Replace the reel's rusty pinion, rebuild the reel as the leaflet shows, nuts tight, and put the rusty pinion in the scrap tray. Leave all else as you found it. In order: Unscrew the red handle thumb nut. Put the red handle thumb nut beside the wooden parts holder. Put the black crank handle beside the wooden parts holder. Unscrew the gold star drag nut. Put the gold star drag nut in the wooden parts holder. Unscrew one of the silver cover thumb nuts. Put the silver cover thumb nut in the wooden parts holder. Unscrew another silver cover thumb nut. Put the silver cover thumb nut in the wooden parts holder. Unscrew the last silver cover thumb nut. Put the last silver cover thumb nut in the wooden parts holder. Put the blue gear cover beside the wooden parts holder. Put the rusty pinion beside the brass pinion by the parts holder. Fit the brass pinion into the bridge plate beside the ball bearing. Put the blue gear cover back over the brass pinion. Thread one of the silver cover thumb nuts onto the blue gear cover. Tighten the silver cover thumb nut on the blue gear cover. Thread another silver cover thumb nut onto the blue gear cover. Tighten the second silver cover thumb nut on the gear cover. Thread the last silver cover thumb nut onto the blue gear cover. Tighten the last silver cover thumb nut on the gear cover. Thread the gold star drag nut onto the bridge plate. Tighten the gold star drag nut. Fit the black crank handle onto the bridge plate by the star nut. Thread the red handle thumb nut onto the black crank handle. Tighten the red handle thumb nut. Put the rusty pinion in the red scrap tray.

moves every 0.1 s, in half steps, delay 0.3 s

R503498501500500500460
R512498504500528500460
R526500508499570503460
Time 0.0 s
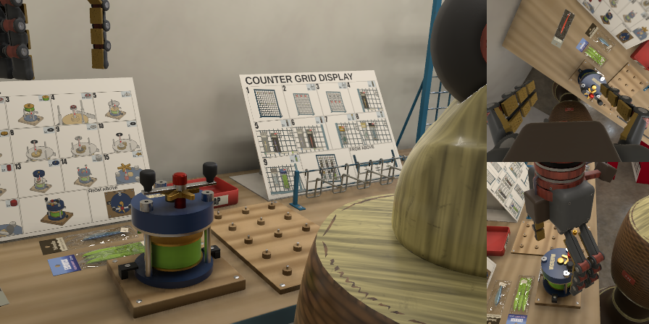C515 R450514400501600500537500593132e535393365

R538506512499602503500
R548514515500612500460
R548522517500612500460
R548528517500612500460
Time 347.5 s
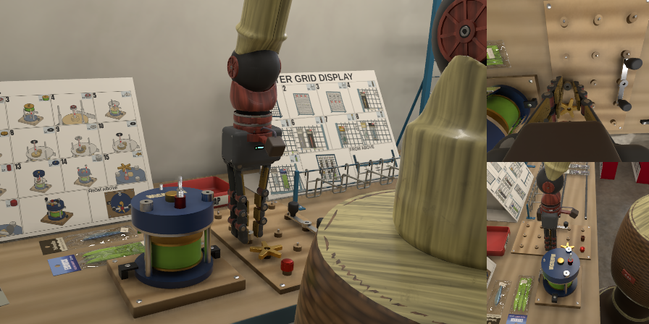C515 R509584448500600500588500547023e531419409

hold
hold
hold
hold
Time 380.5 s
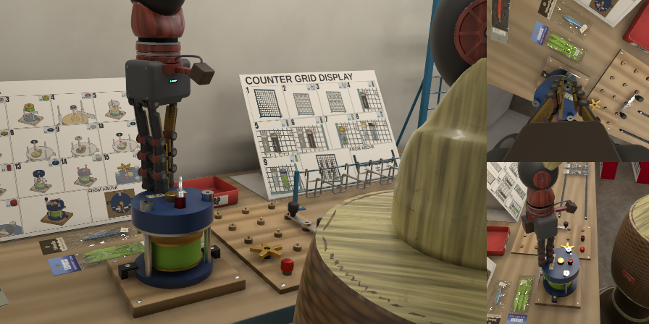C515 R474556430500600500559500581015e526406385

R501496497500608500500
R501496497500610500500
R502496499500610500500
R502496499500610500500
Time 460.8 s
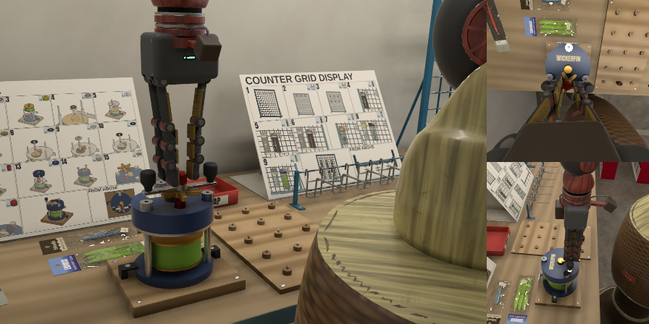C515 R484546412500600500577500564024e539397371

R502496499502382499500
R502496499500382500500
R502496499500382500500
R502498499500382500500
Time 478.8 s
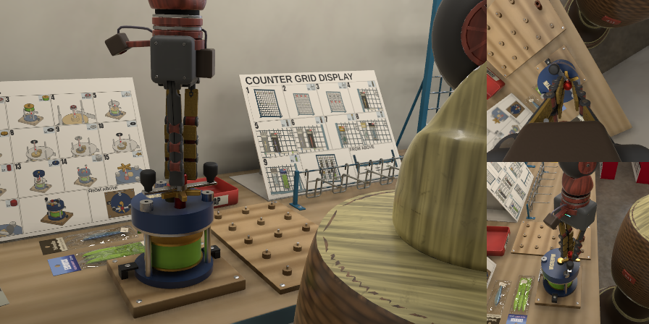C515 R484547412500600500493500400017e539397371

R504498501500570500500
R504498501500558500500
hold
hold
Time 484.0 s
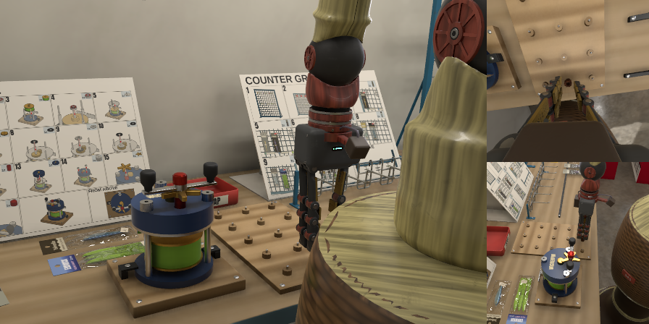C515 R537578428500600500593500538027e548410397

R501506497
R501500497
hold
R501498497502500499482
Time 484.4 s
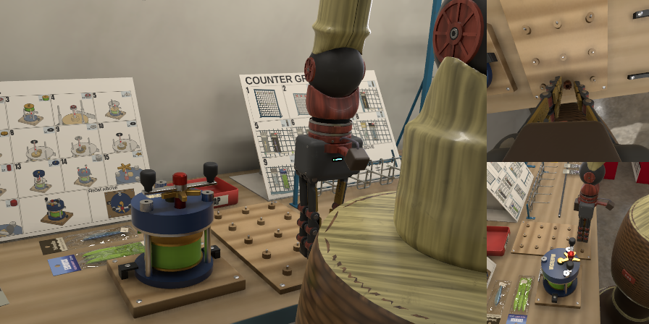C515 R537583428500600499593500538027e546413401

hold
hold
hold
hold
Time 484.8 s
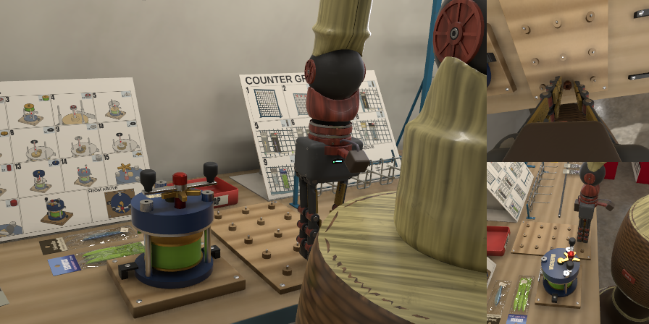C515 R537583428500600500593500538027e546413401

hold
hold
hold
hold
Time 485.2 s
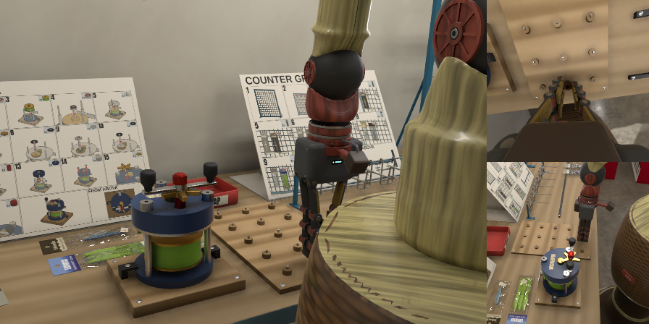C515 R537583428500600500593500538017e546413401

hold
hold
hold
R501480497
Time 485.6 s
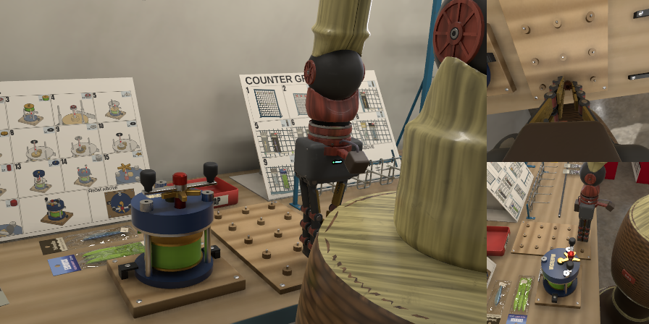C515 R537583428500600500593500538016e546413401

R499462503
R481448526
R463448547
R445448572
R438450583
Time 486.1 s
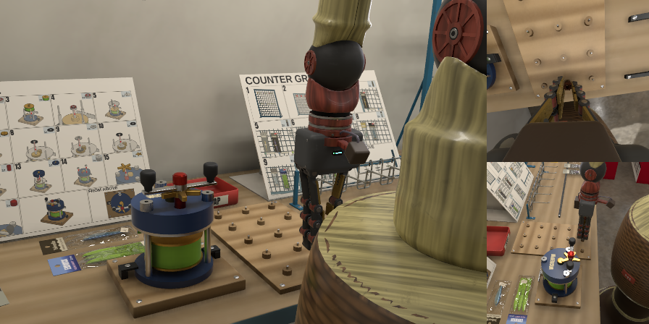C515 R537578429500600501593500538016e547411398

R436448588
R437448586
R437448586
R437448586501500502500
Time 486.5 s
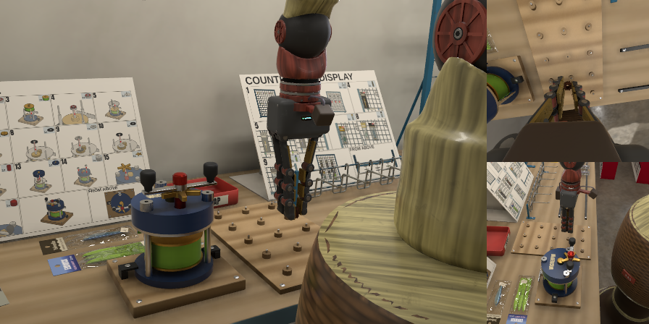C515 R526568444501600500593499538016e545407397

R437448586
R435450586
R435456586
R434462589
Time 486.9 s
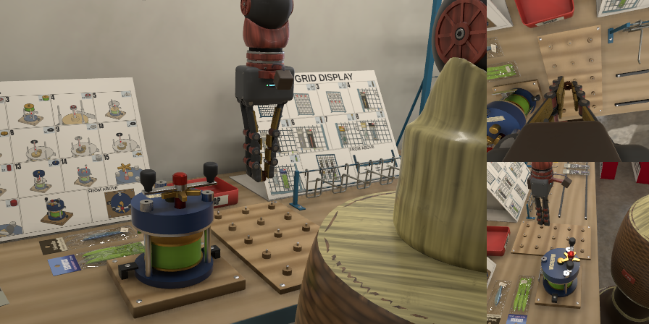C515 R513558462500600500593500538016e540408401

R432472590
R431480592
R432490590
R439498585
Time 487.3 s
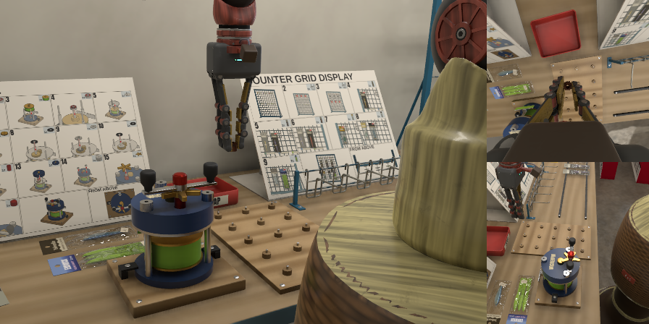C515 R499551480501600499593500538016e535411408

R454512563
R472526540
R487552517
R497572503
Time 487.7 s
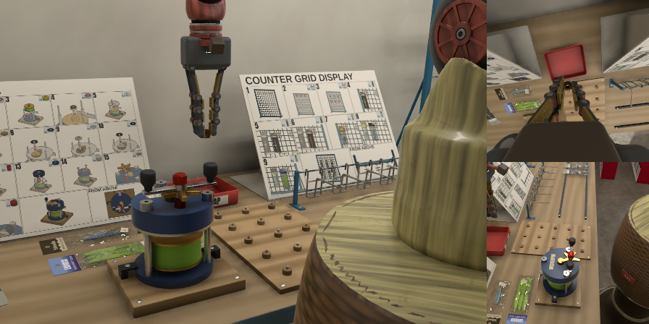C515 R485550499501600499593500537016e527420420

R502580495
R501568496
R501544497
R502522495
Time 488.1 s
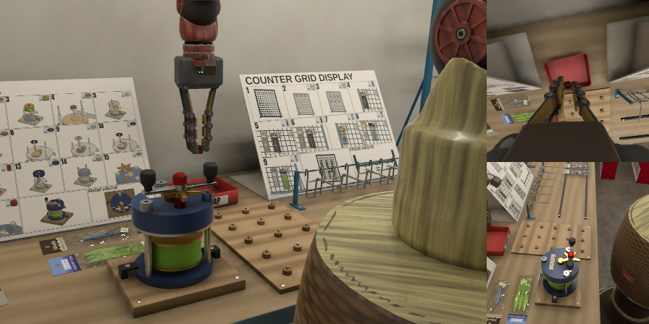C515 R482562503500600500593500537016e523429427

R503504497
hold
R501496497
hold
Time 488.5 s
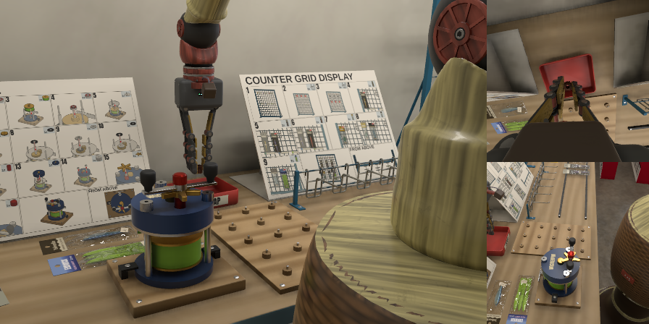C515 R482571502500600500593500538016e521434430

hold
R501510497
R501526497
R501548497
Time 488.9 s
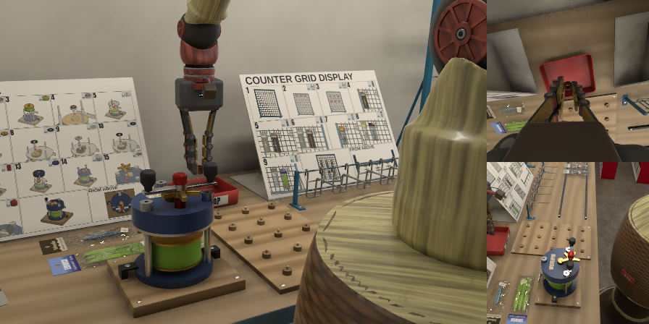C515 R482571502500600500593500538016e521434430

R500556500
R501552497
R501538496
R501522496
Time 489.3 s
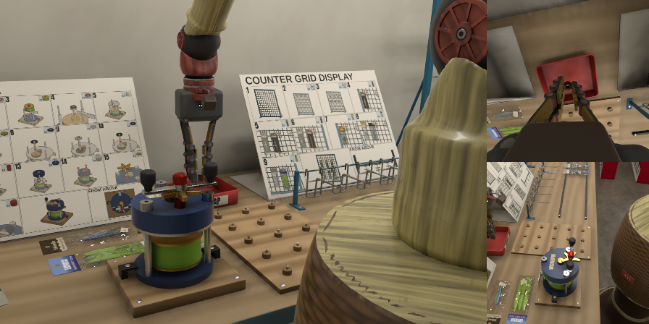C515 R482578502500600500593500538016e520437432

R503512497
R502504499
hold
hold
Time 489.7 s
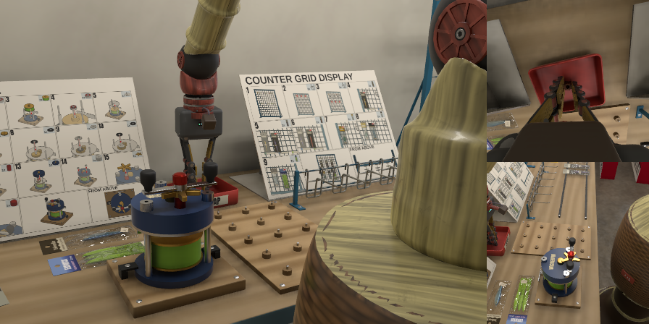C515 R482586502500600500593500538016e518443435

R501498497
R501500497
hold
hold
R501500497500500500511
R501498497
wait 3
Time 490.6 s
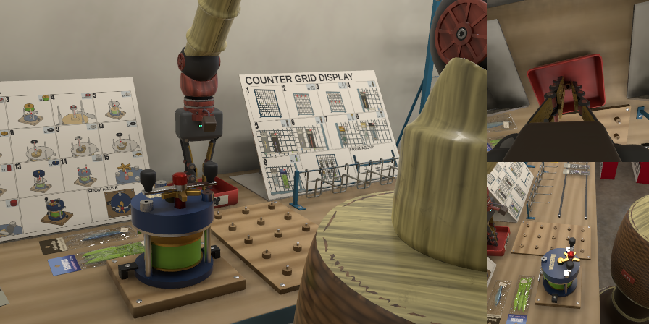C515 R482587502500600500593500538016e518444435

hold
hold
hold
hold
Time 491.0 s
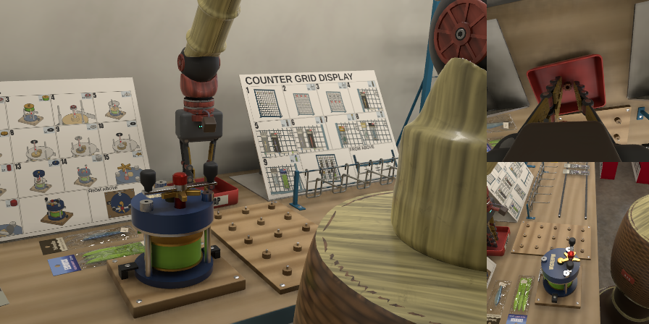C515 R482587502500600500593500538027e518444435

R501476497
R501454497500500500540
R499424498501500502540
R501410496500500500540
R501402497500500500540
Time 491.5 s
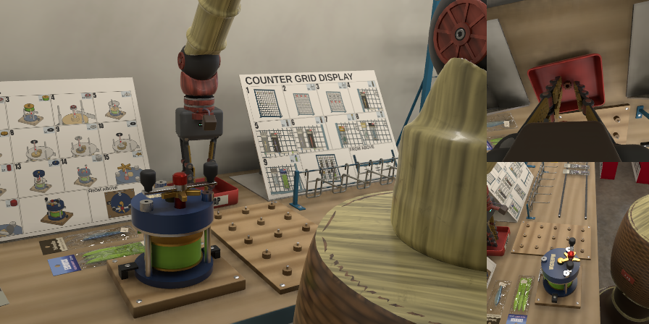C515 R482585502500600500593500538027e518443435

R501408497499500498540
R501430497498500501540
R501452497498500501536
R503478497
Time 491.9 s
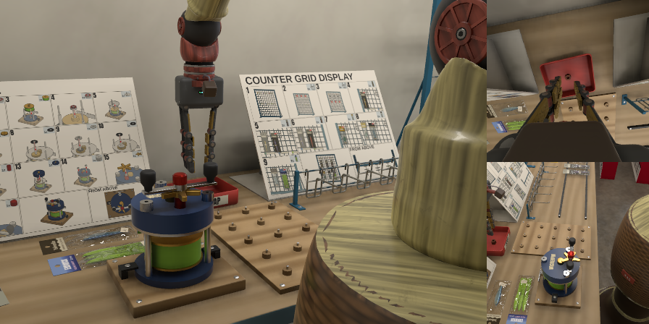C515 R482567502500600501593500538031e521433429

R501490497
hold
hold
hold
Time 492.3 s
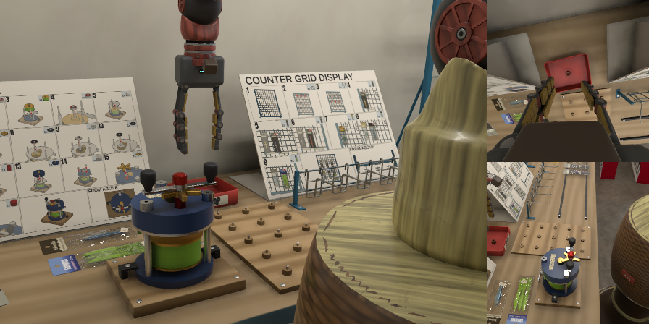C515 R482559502499600500593501537064e523428426

hold
hold
hold
hold
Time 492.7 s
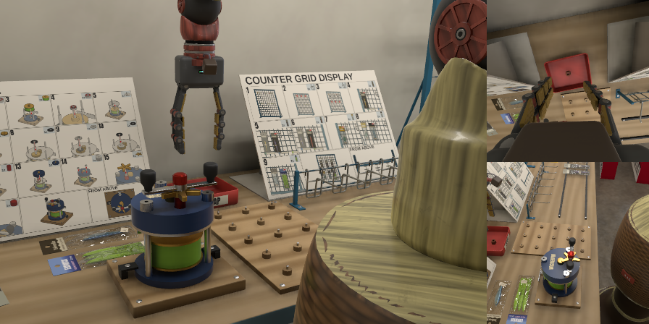C515 R482559502500600500593500537070e523428426

hold
hold
hold
hold
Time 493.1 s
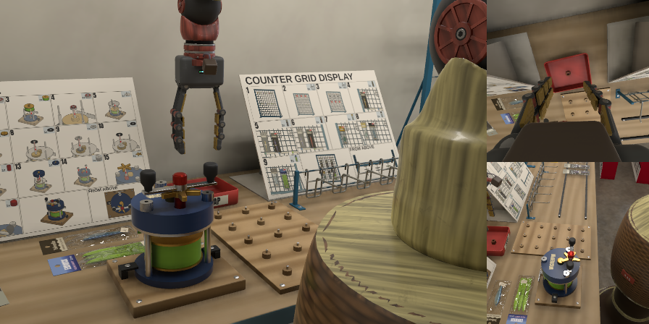C515 R482559502500600500593500537070e523428426

done
